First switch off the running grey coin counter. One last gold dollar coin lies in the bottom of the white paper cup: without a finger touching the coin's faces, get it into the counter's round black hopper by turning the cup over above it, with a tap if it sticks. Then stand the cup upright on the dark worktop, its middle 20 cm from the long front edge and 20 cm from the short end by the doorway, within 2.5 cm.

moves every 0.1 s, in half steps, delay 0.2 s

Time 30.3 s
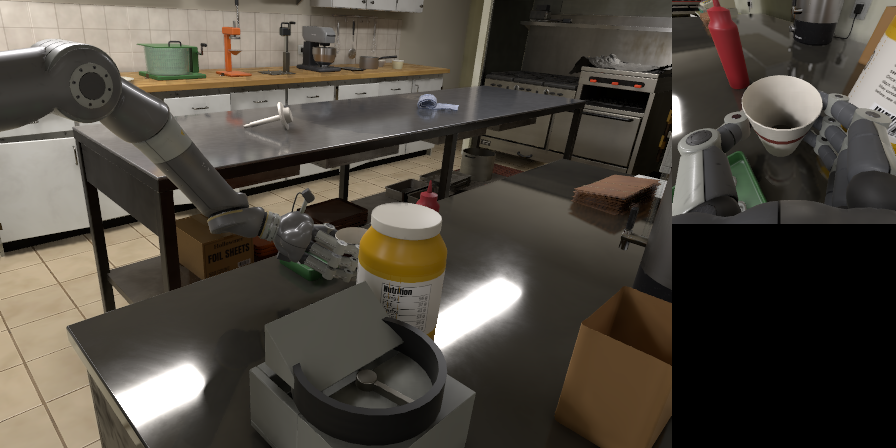C523 R513614488594532510510502401067t500451676i530541678m500541678r470539678e408520425

R470450417513520490500
R468450417513520490500
R468448417513520490500
R468448415513522490500
R472450415513522490500
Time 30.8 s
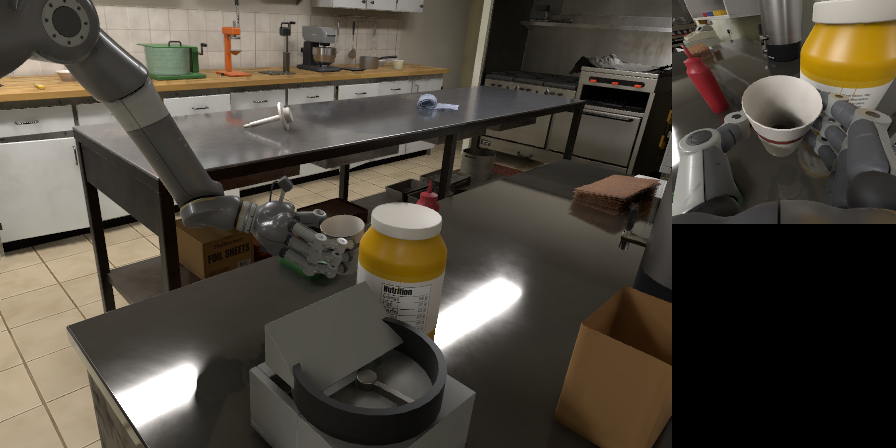C523 R505598464597524497494515401067t500451676i530541678m500541678r470539678e403498422

R474450417515522490500e488454481
R478448416515522490500e493456477
R485448413515522488500
R498448414517522488500
R510448414519522490500
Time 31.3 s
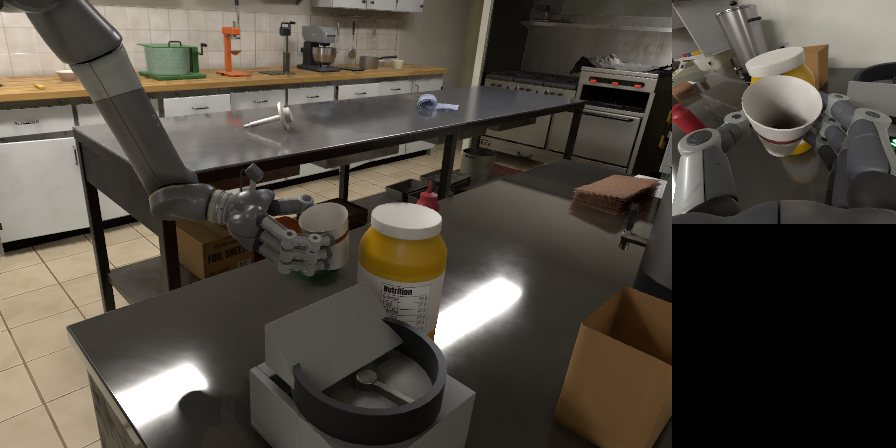C523 R497583441597516482478530407067t500451676i530541678m500541678r470539678e399484416

R522450415519522490500
R532452418519522488500
R543456420519522488500
R553462423521522487500
R561470424523522487500e536496465
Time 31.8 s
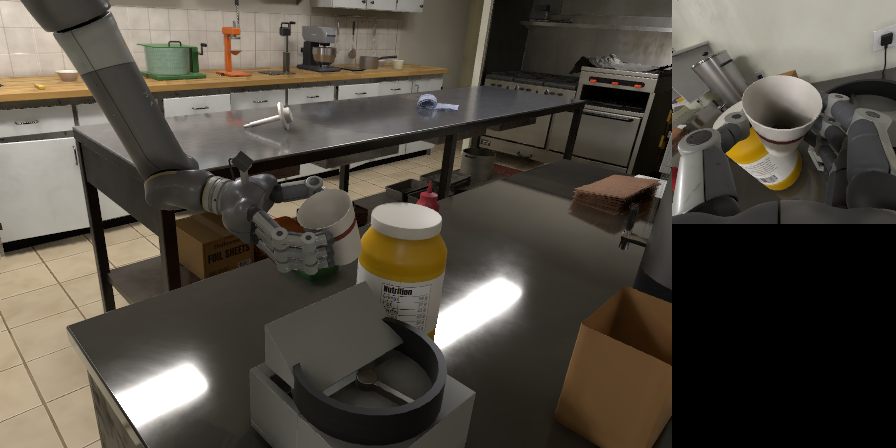C523 R501571419594511467466547419067t500451676i530541678m500541678r470539678e400477409

R566474428523520487500e540502465
R566482428523520487500e541508469
R564490430523522487500e541516471
R560496432523520487500
R553500441521516487500
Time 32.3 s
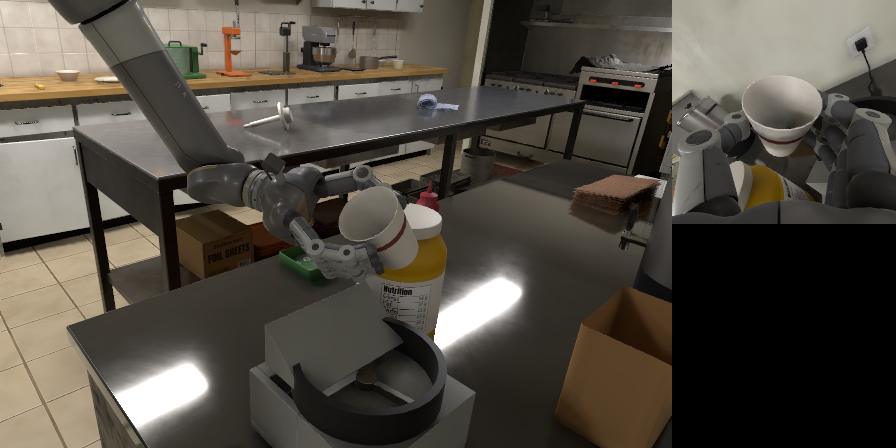C523 R519562396586509449458569441067t500451676i530541678m500541678r470539678e412477398

R539502453517514490500
R524502469511510493500
R514502482508504497500
hold
R500498498500500500500
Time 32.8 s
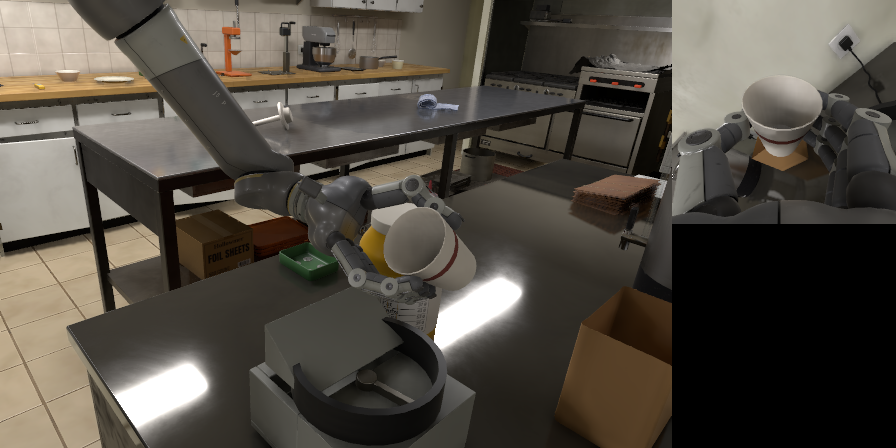C523 R531563383579510439458581459067t500451676i530541678m500541678r470539678e419481394

hold
hold
R500500500520502485500
R500500500541506469500
R500500498557508457500
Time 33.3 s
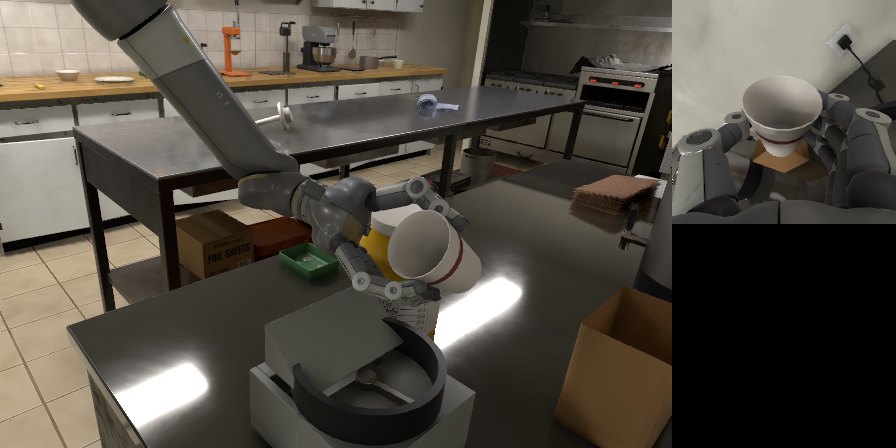C523 R531563382579510439458581460067t500451676i530541678m500541678r470539678e419481394

R500500500570508447500e515498476
R500498498576510442500
R500498498577510440500
R500500500577510440500
R498500500579510440500e515502474
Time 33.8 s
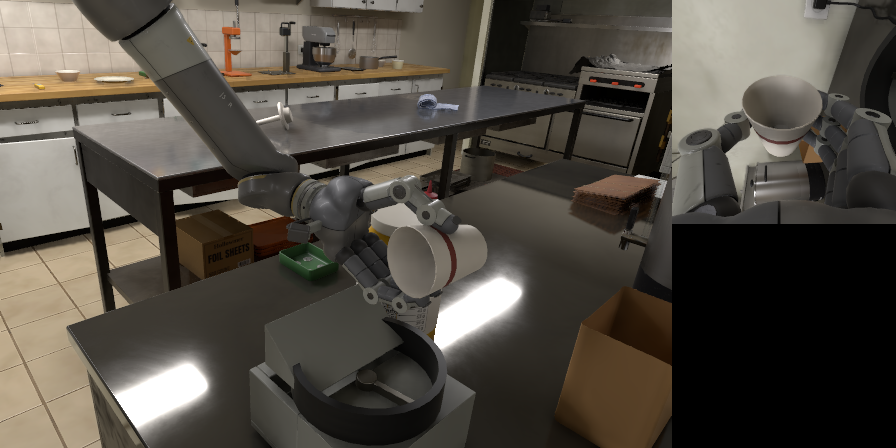C523 R531563382579511439504597522067t500451676i530541678m500541678r470539678e422481388

R500500498579510440500
R500500498578510442500
R500500500568510447500
R500500500559508455500e513506478
R500500500544506466500
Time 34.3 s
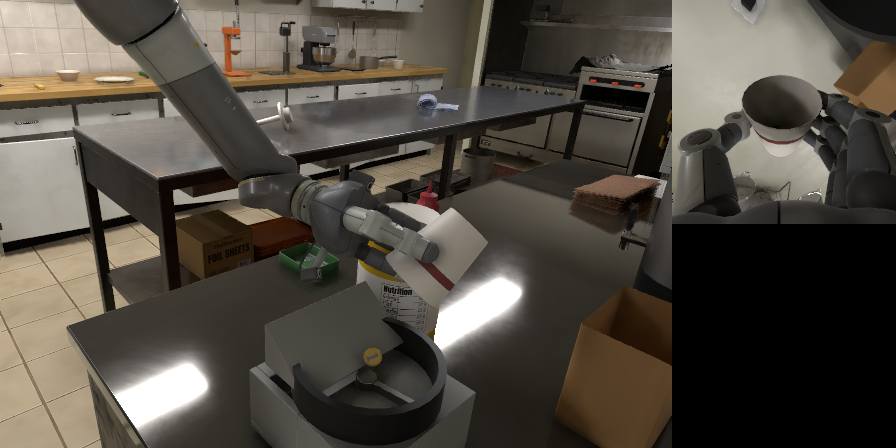C523 R531563382579511439552541575067t500451676i530541678m500541678r470539678e426482382

R500498498528504479500
R498498500513500490500
R500500500504500498500
hold
R500500498500500500500
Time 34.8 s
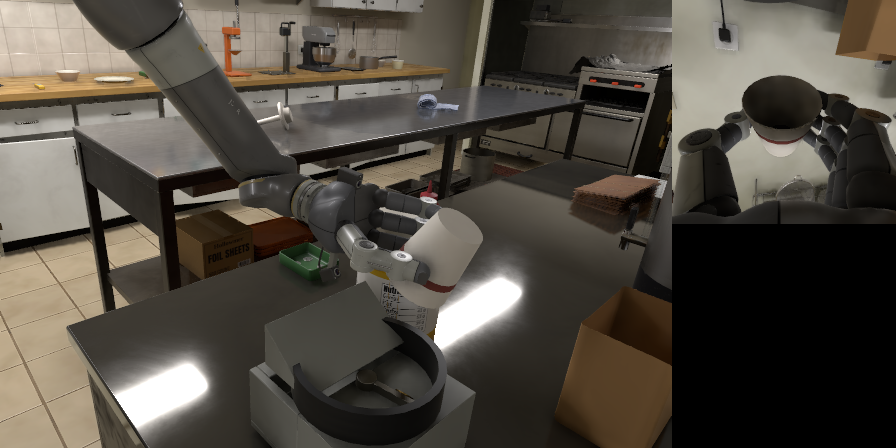C523 R531563382579511439561504579067t500451676i530541678m500541678r470539678e427482379

hold
R498498500498500502500
R500500500483498512500
R500500500465496526500
R500500500445492541500
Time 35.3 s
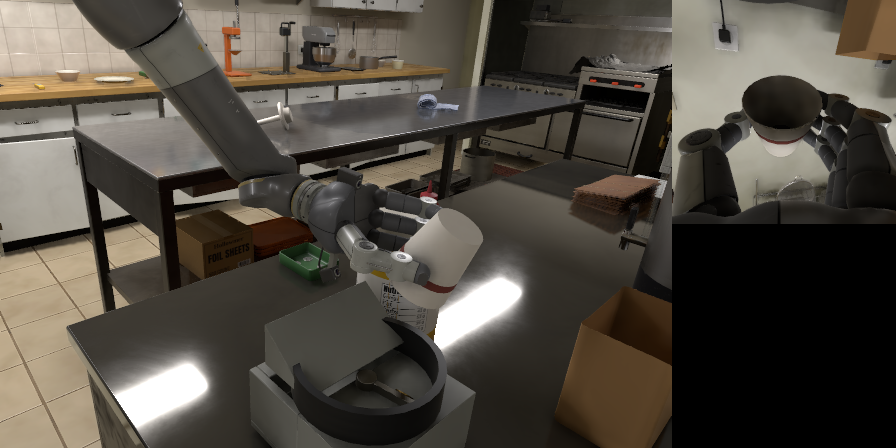C523 R531563382579511439561505579067t500451676i530541678m500541678r470539678e427482379

R498498502430490553500
R498498500423490560500e488496520
R500498500421490560500
R500500498421490560500
R498500500421490560500
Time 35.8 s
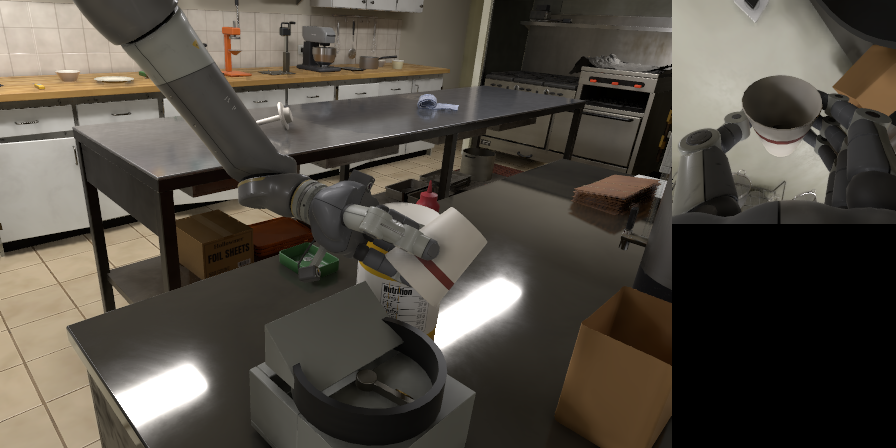C523 R531563382579510439539568562067t500451676i530541678m500541678r470539678e424482384

R498500500421490560500e488500520
R500500500421490560500
R500500498428492555500
R500500500437492548500
R493500505452492538500
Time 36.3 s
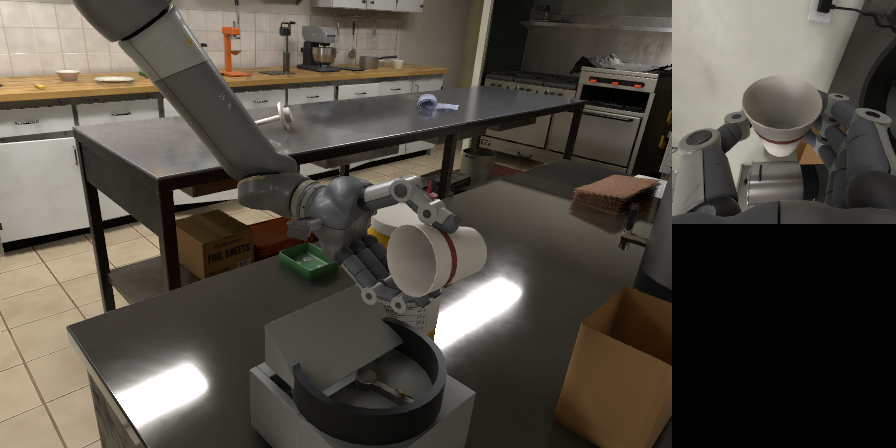C523 R531563382579510439483598494067t500451676i530541678m500541678r470539678e421481391

R483498510467494526500
R466496522478494519500
R448496537486494514500e475476509
R433498548490492513500
R422504554488490514500
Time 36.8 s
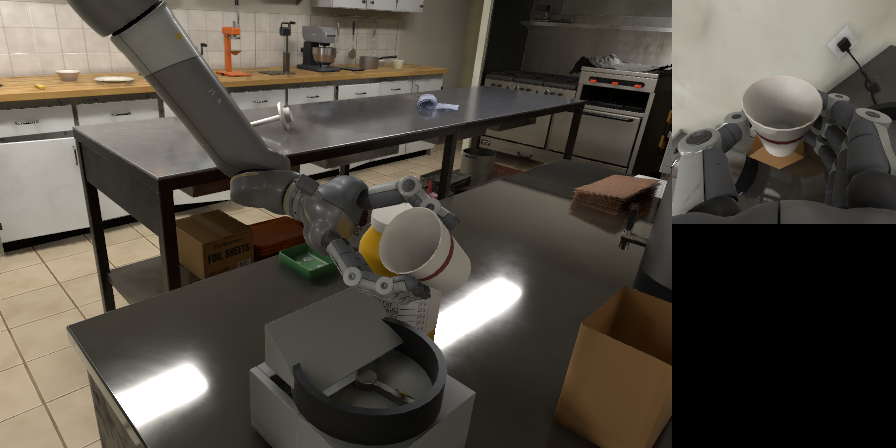C523 R527563385580511441455577454067t500451676i530541678m500541678r470539678e416479395

R416510556486490516500
R416518558484492516500
R420526554484492516500
R422536554486490516500
R424544552486492516500e479508527
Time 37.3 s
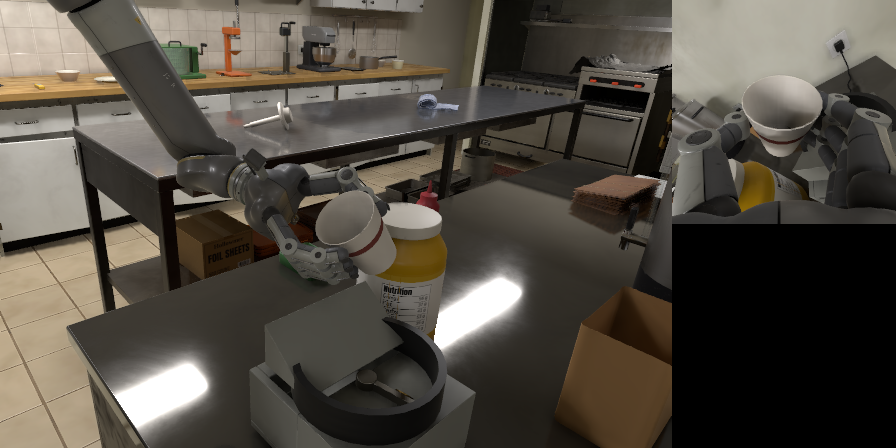C523 R504566402583516447449561439067t500451676i530541678m500541678r470539678e403473403

R425550549484492516500
R429556547484492518500
R431558545484492518500
R431562543484490516500
R433564542484490516500
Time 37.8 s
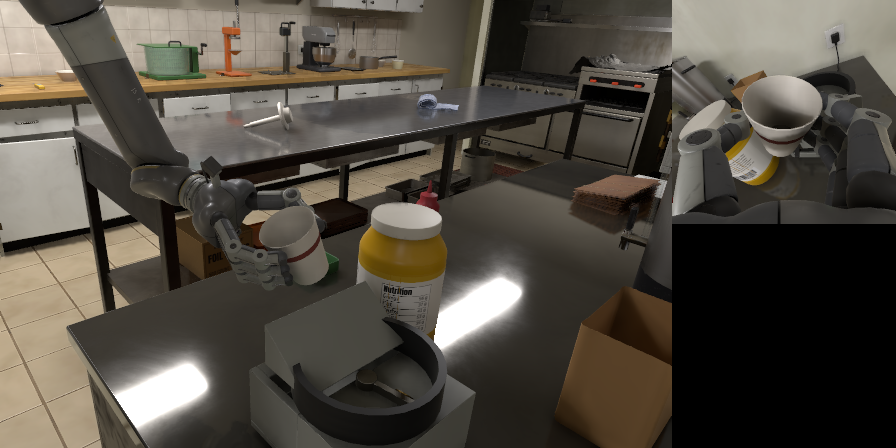C523 R485578415585522451447544428067t500451676i530541678m500541678r470539678e399476410

R433566542482492518500
R433566542482492518500e488542536
R432566540484492516500e488542534
R434564540484492516500
R438564540484492516500
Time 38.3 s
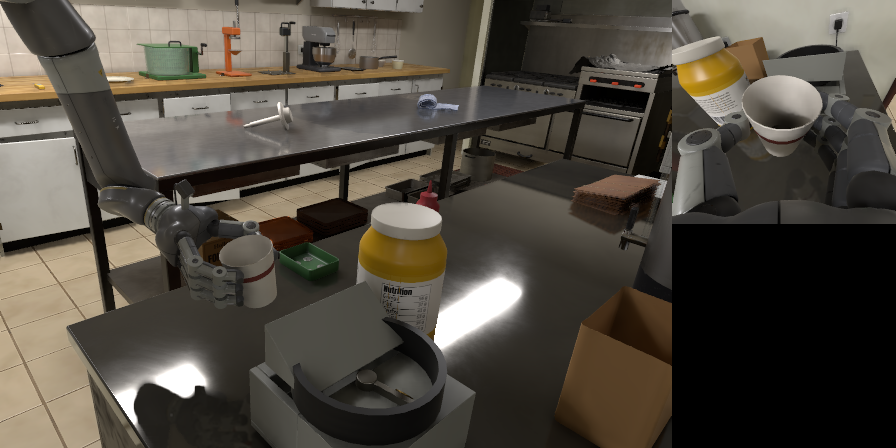C523 R464598428585528455449520417067t500451676i530541678m500541678r470539678e393489423

R444564537486492516500
R455560528490494513500
R468552520493496509500
R483540510497498504500
R494530503
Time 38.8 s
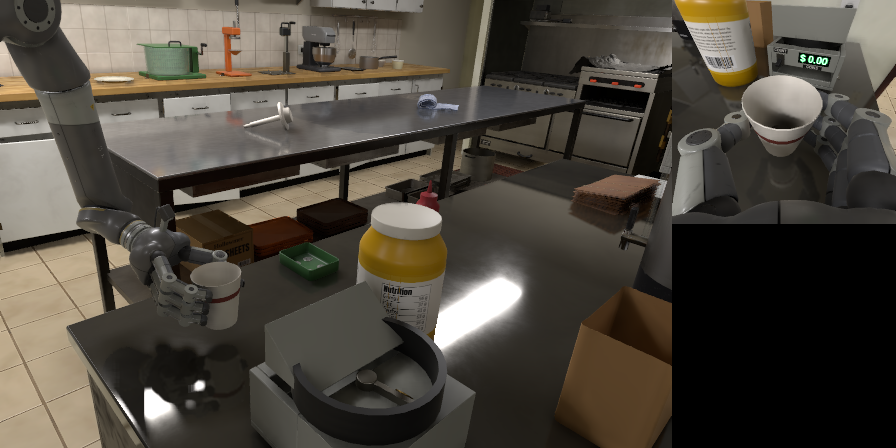C523 R449615438583534456453502412067t500451676i530541678m500541678r470539678e389502431

R500520498
R500510500
hold
hold
hold
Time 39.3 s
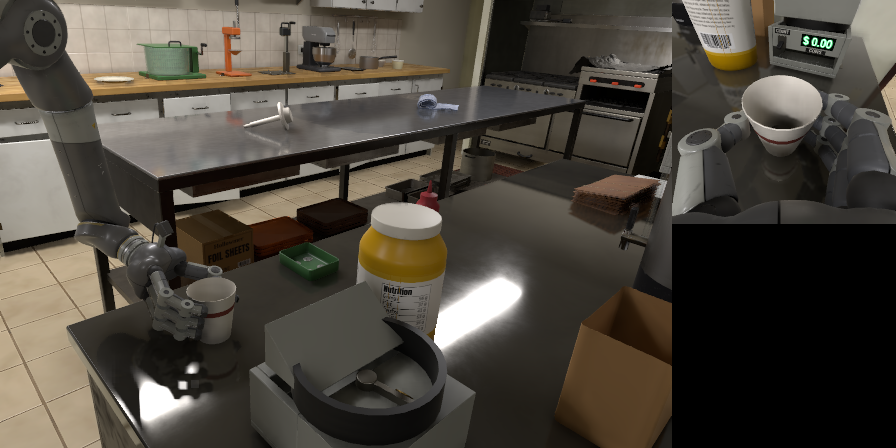C523 R448622439583534456453500412067t500451676i530541678m500541678r470539678e388506433

Rt500504500m500496499
Rt500502500i500498500m500498500r500499500
Rt500499500i500501500m500501500r500501500
Rt500498500i500502500m500502500r500502500
Rt500497500i500503500m500504500r500504500
Rt500496500i500504500m500504500r500505500
Rt500491500i500512500m500511500r500514500
Ri500513500m500512500r500515500
Rt500495500
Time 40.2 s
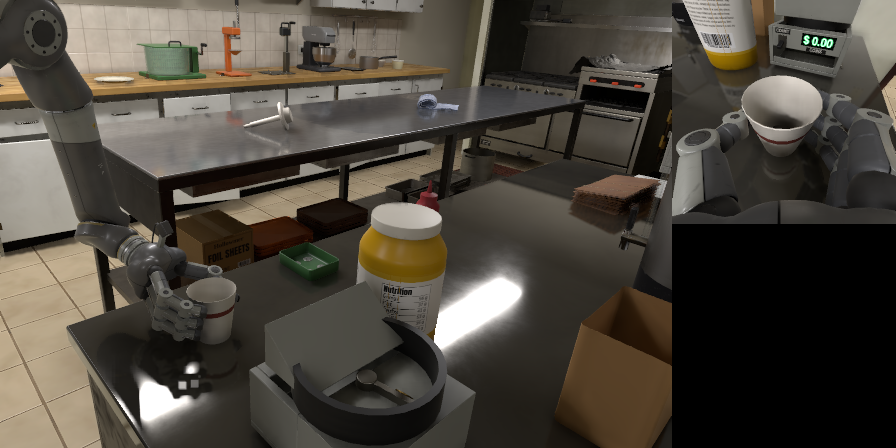C523 R448622439583534456453501412073t500448676i530544678m500544678r470542678e389506433

hold
Rt500499500m500503500r500503500
R498498500t500490500i500510500m500510500r500510500
R492492503t500488500i500512500m500512500r500512500
R485480506
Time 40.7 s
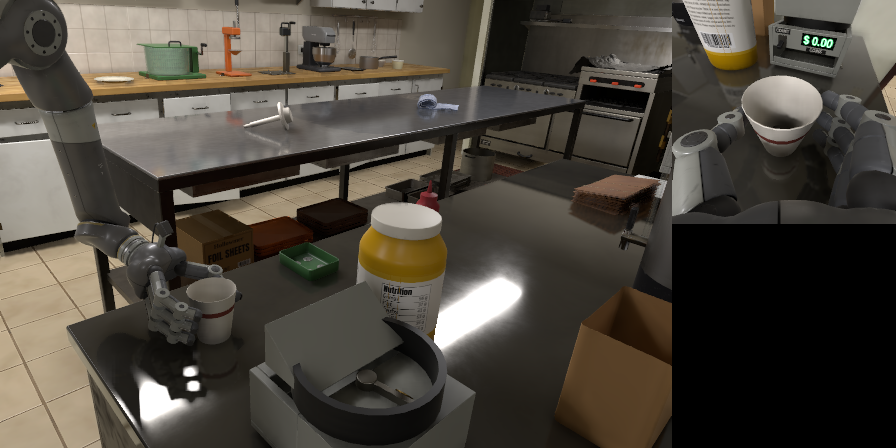C523 R448622439583534456453501412091t500442676i530556678m500556678r470556678e388506433

R475468511498500500500e491476495
R466452518
R458440521500500500500e479454490
R455434524e486454486
R458436519e488458485
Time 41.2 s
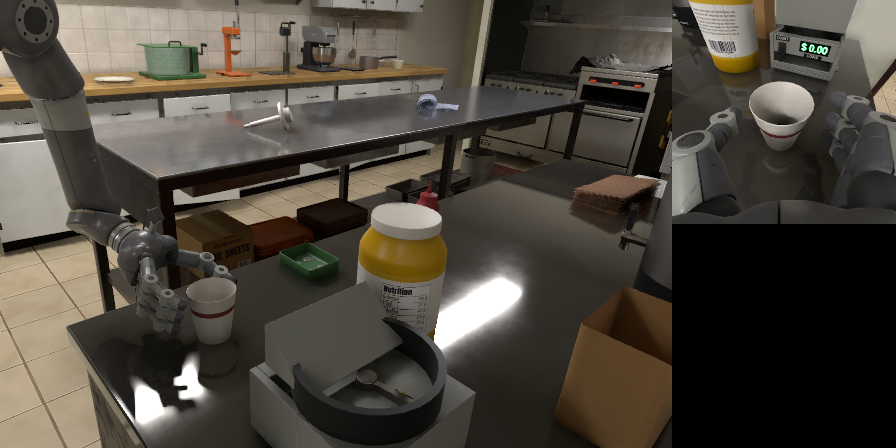C523 R441613442583534456454500411114t500431676i530568678m500568678r470568678e385497431

R470450516e485468490
R479468513
R489484505
hold
hold
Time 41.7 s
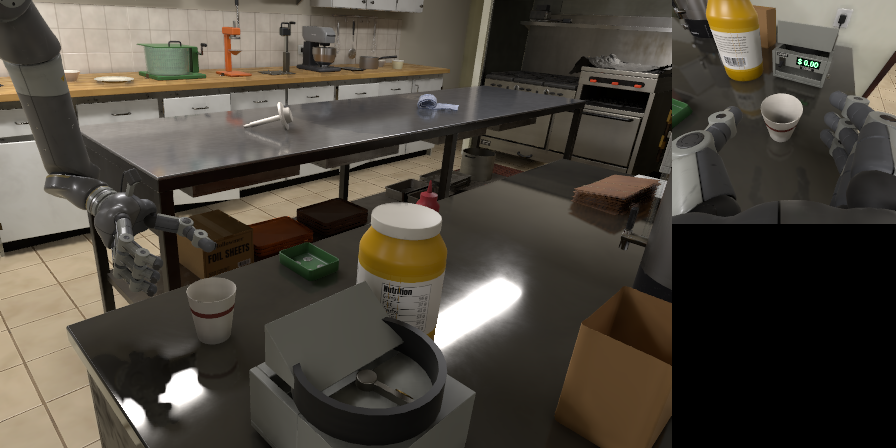C523 R432599447583535457454500411115t500430676i530568678m500568678r470568678e381489429

hold
hold
hold
hold
hold
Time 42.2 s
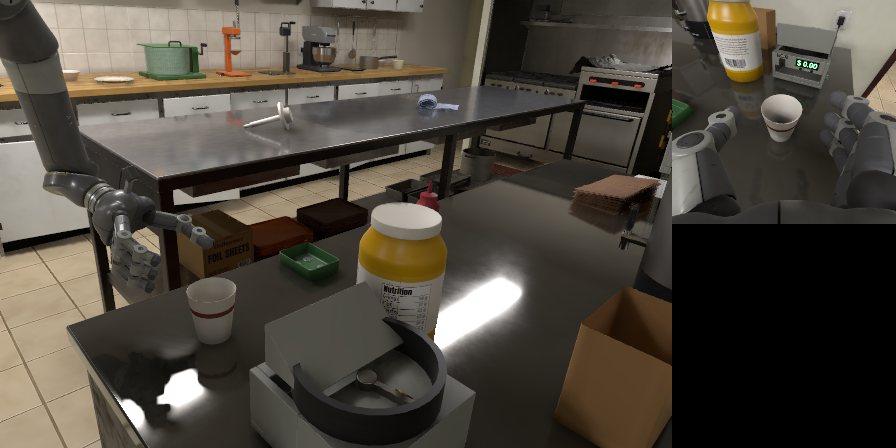C523 R432599447583534456453500411115t500430676i530568678m500568678r470568678e381489429

hold
hold
hold
hold
hold
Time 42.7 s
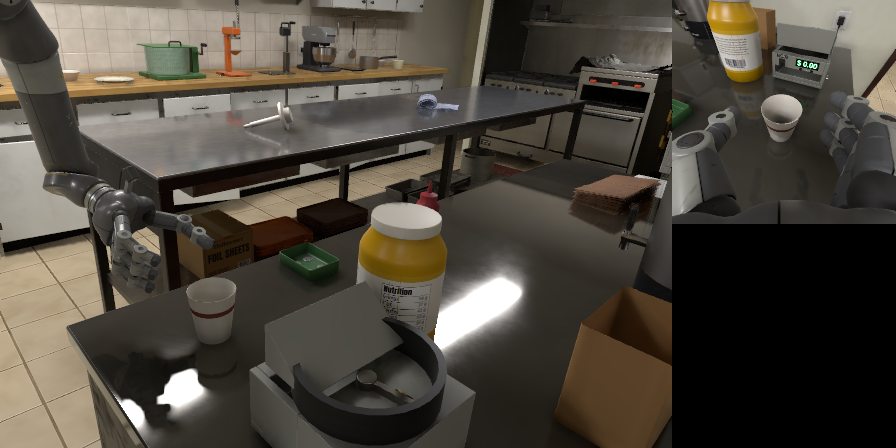C523 R432599447583534456453500411115t500430676i530568678m500568678r470568678e381489429

done
